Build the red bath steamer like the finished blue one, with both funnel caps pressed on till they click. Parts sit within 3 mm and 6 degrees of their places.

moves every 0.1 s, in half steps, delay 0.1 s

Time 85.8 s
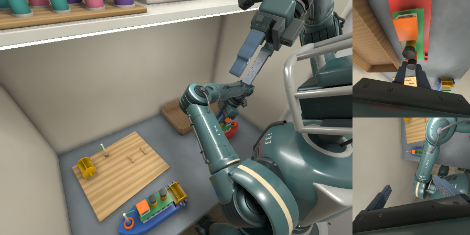C543 R533542327458584466553553566110e605536387 L547646401456590493518501402024e515580359

L500534500
L500528500498500496500
L500512500
L500498500
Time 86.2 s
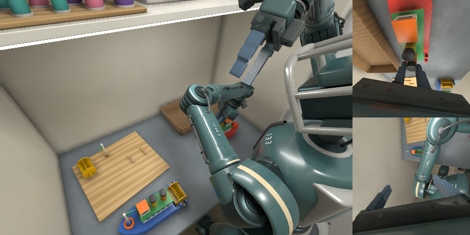C543 R533542327458584466553553566110e605536387 L548647401456590493518501402024e515581360

L500490500
L500482500
Le503484497
hold
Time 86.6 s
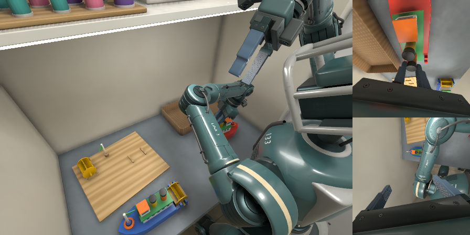C543 R533542327458584466553553566110e605536387 L548645401457590492518500402024e514580359

hold
L500498500
L500500500
L500508500
L500516500
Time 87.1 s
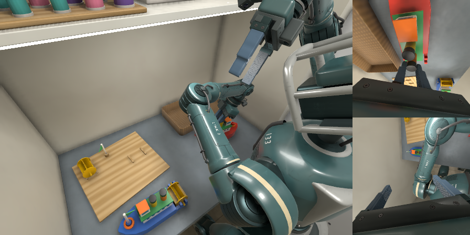C543 R533542327458584466553553566110e605536387 L547645401457590492518500402024e515579359

L500512500
hold
hold
L500500500500500500512
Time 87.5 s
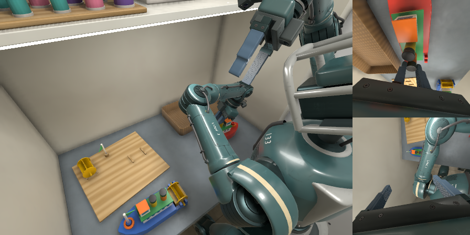C543 R533542327458584466553553566110e605536387 L547647401458590493518500402024e514580359

hold
hold
hold
L500496500
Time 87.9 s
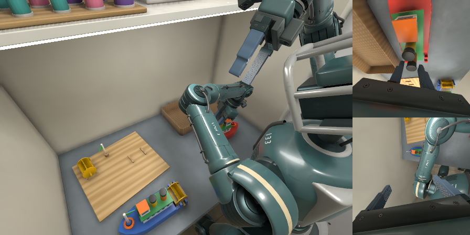C543 R533542327458584466553553566110e605536387 L547647401458590493518500402036e514580359

L498476499
L490454496502496501500
L457450489510482498500
L418458482517470496500
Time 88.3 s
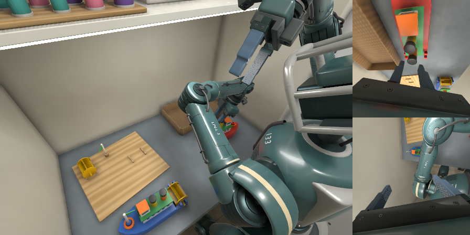C543 R533542327458584466553553566110e605536387 L546641400458590493520501402036e514578358

L388478474521464494500e401478437
L373496469521464494500e397486426
L369506468519464493500e398498416
L369506468518464492500e406508410
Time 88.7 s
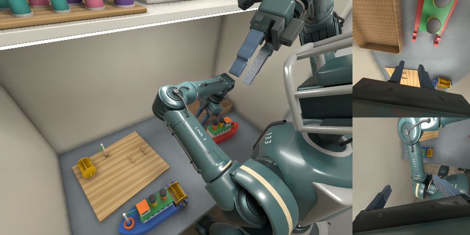C543 R533542327458584466553553566110e605536387 L523637395463593496544514411036e495573346

L369506468516466490500e414512404
L367506467518466489500e424514399
L369506468518466489500
L369504468519466487500
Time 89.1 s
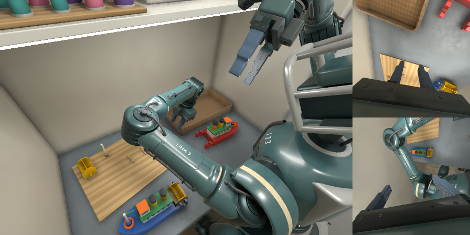C543 R533542327458584466553553566110e605536387 L495638388471596500566520427036e477575326

L370506469517468486500
L370506469519468485500
L370506469517468483500e475526420
L369504471517468483500e482524429
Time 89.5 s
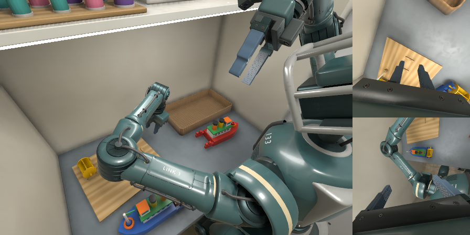C543 R533542327458584466553553566110e605536387 L468640381480598507583520448036e467582306

L369504471519470482500e488524444
L370506469517470480500e493522454
L370504469517472480500
L373504472517472480500
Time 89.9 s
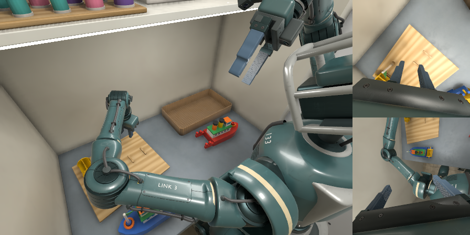C543 R533542327458584466553553566110e605536387 L441641374492598516594513470036e464587294

L386506475516474479500
L406510480514478481500
L437518487512484486500
L466524494507490492500
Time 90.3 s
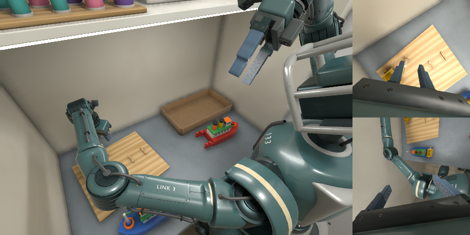C543 R533542327458584466553553566110e605536387 L419642369502596527599501487036e463591294

L487516499
L497506500
hold
hold
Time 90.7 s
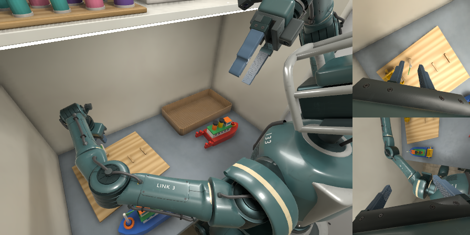C543 R533542327458584466553553566110e605536387 L416645368503596529600499490036e463594296

L500518500502502501490
L500538503502504501500
L500558503502504501500e499516502
L500566503
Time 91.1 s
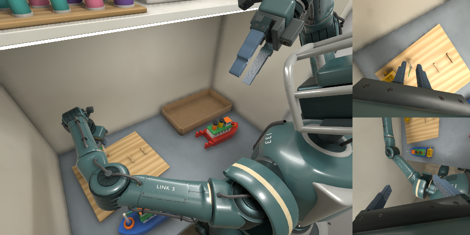C543 R533542327458584466553553566110e605536387 L416650369503596529599500489026e463595296

L500564500
L500556500
L500540500
L500528500
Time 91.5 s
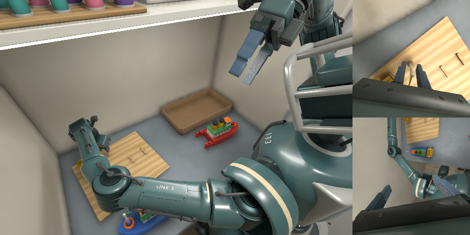C543 R533542327458584466553553566110e605536387 L416663369503596529599501488026e463600297

hold
L500504500
hold
hold
L500500500500500500493
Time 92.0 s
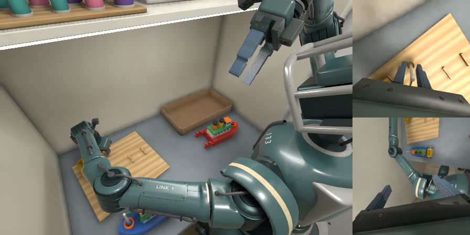C543 R533542327458584466553553566110e605536387 L416665369503596530599501488026e463601297

hold
L500500500500500500493
hold
L500500500500500500495
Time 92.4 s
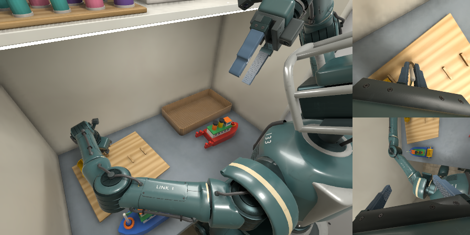C543 R533542327458584466553553566110e605536387 L416665369503595530599501488013e463601297

hold
L500500500500500500497
hold
L500496500
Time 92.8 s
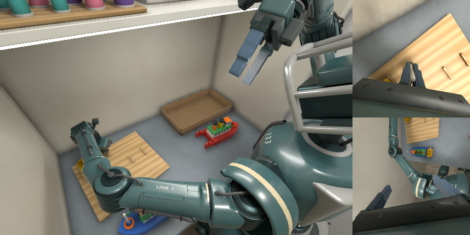C543 R533542327458584466553553566110e605536387 L416665369503596530599501488007e463601297

L500474500
L506448502500502500500
L532430509500508500500
L565426520500518500500e499464480
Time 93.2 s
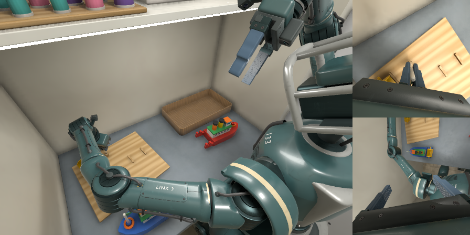C543 R533542327458584466553553566110e605536387 L417658369503595530599501487007e463599296

L598442530500522500500e501466474
L623462535498524499500
L633474539497522500500
L635474540500522500500
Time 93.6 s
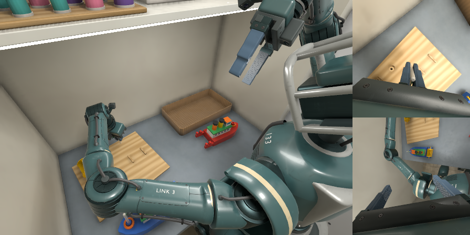C543 R533542327458584466553553566110e605536387 L438648376508596528596501472007e463593292

L635476540500520500500e502484515
L635476540500520500500e505476528
L636476542498520499500
L635476540498520499500
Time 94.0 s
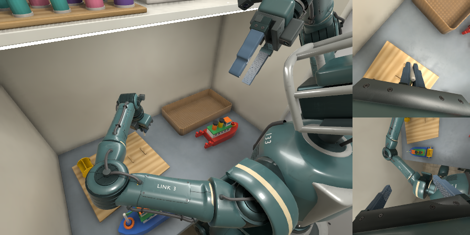C543 R533542327458584466553553566110e605536387 L466642384511596527591501458007e463590294

L635474540498520499500
L633474539500520500500e517476565
L635474540500520500500e523472571
L633476539498520499500e531472580
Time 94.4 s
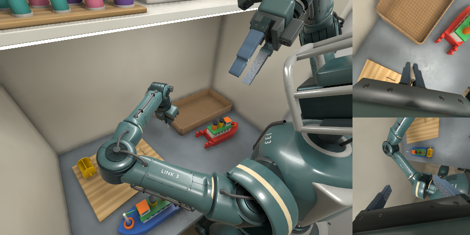C543 R533542327458584466553553566110e605536387 L494637393514596524584501446007e466586306

L635476540498522499500e537476582
L633476539500520500500e544476583
L633476539500520500500e553478586
L633476539498520499500e563478586
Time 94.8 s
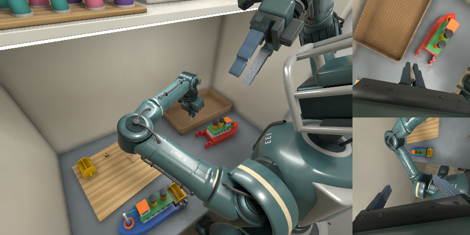C543 R533542327458584466553553566110e605536387 L522632401517596521575501434007e474580323

L635480540500522497500e571484586
L635484540501524498500e578490584
L636496539500524500500e586498580
L633512539500524500500e595504577
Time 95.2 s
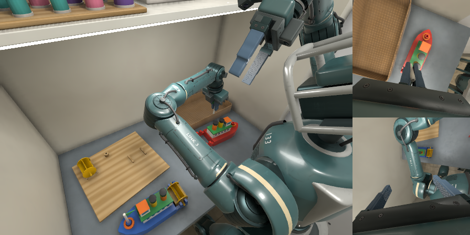C543 R533542327458584466553553566110e605536387 L550628410521596517563500423007e488576341

L624540537498522499500
L610562532498520499500
L581582523500514500500
L548588515503510500500
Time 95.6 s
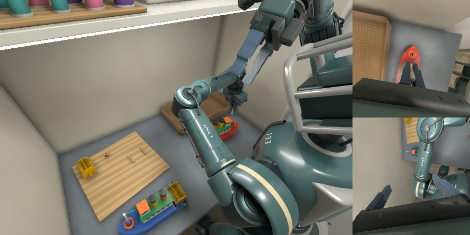C543 R533542327458584466553553566110e605536387 L575637417523597512551499414007e507581356

L520574507e517534514
L506552502
L500526500500500500500
hold
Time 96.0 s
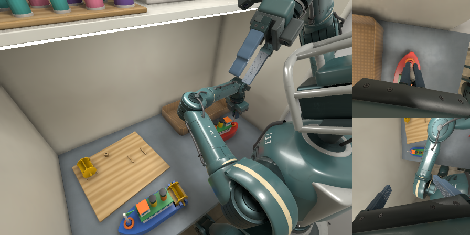C543 R533542327458584466553553566110e605536387 L579651419523596512548500413007e513588360

hold
hold
L499502502499496502500
L500506503500492503500
L502510501
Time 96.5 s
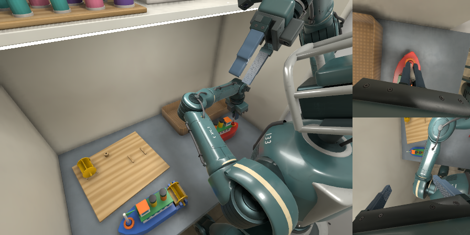C543 R533542327458584466553553566110e605536387 L579652419522597512550499413007e513589361

L500514500
L500520500
L500522500
L500520500
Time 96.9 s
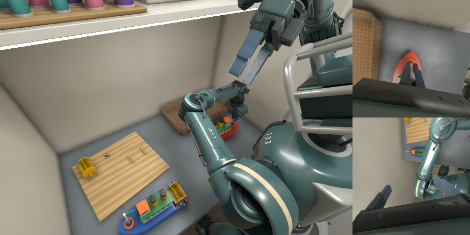C543 R533542327458584466553553566110e605536387 L579655419522597513551500414007e514590361

L500518500
hold
hold
hold
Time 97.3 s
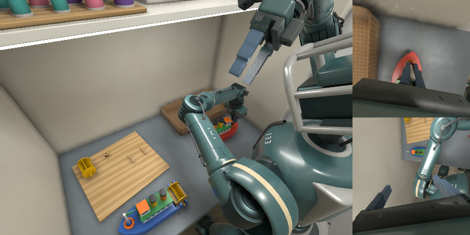C543 R533542327458584466553553566110e605536387 L579658419522597513551500414007e514592361

L500502500500500500540
L500502500500500500540
L500500500500500500540
L500498500500500500540
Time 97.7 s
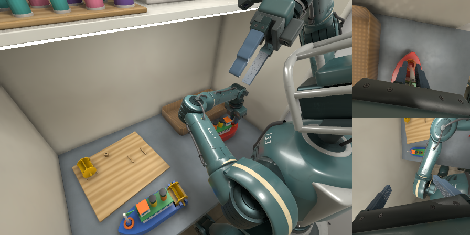C543 R533542327458584466553553566110e605536387 L579658419521597513551500414026e514592361

L500498500500500500540
L500500500500500500540
L500500500500500500534
hold
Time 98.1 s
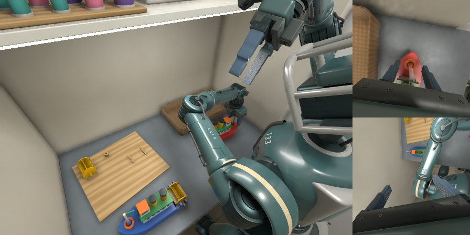C543 R533542327458584466553553566110e605536387 L579658419521597513551500414062e514592361

hold
hold
hold
hold
L500486500
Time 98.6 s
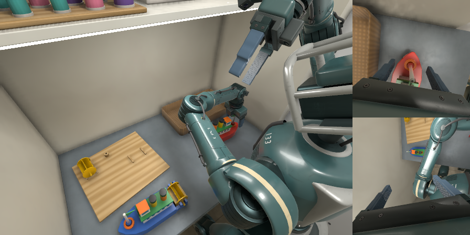C543 R533542327458584466553553566110e605536387 L579658419521597513551500414082e514592361

L500462500
L500430500e500462494
L500402500e502446491
L483400496500484500500
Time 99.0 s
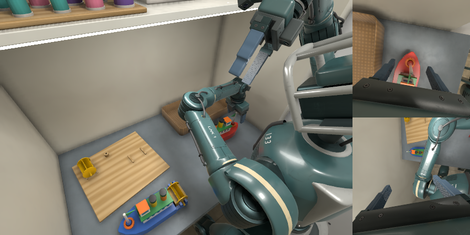C543 R533542327458584466553553566110e605536387 L579648419522597513551500414082e514588361

L452424485500458500500
L417458473500440500500
L391490464500434500500e418460442
L376508456498434499500e415468434
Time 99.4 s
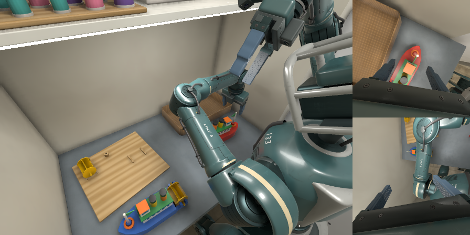C543 R533542327458584466553553566110e605536387 L567634415517597519575500434082e506577355

L373514453498434499500e417476428
L373514453498434499500e425480424
L371514454499434502500
L371514454499432502500
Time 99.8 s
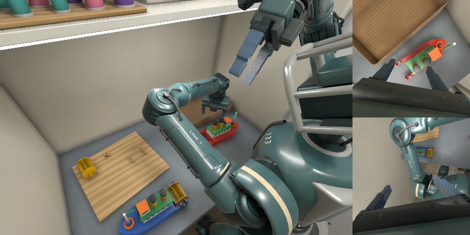C543 R533542327458584466553553566110e605536387 L541637405507597524597499476082e489571340

L372514452500432500500
L372514452500434500500e452498421
L372512452500434500500e461500426
L373512451497434500500e465502427
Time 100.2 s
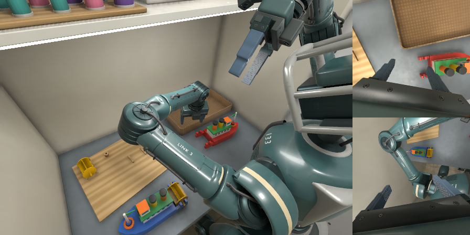C543 R533542327458584466553553566110e605536387 L514640395495597525597499523082e477571323

L373514451497434500500e468508430
L373514451500434500500e474512432
L373514451500434500500e477514435
L373512451499434502500e482514442
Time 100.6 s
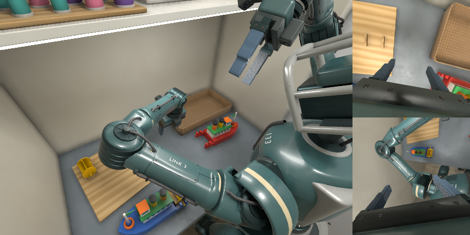C543 R533542327458584466553553566110e605536387 L488643384485597519575499566082e470572308

L373514451499434502500e485516450
L375514449499434502500e488516455
L375512449500434500500
L375512449500434500500e488530465
